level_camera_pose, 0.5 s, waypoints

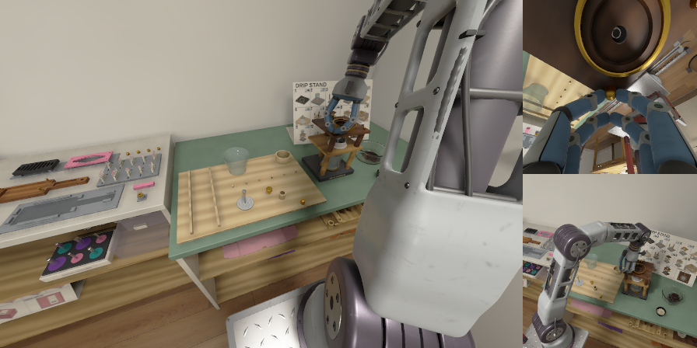R 244 278 520, -19 94 -29, 85 1 -53, 12, tips 18 -13 147, 18 15 146, -18 5 143, -18 -7 143. Head -18 43. Camera 1313, 0 68 74, 100 0 0
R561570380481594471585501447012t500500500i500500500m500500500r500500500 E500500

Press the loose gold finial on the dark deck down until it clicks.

R561571380482594471585500447016t500499500i500502500m500502500r500498500 E499500
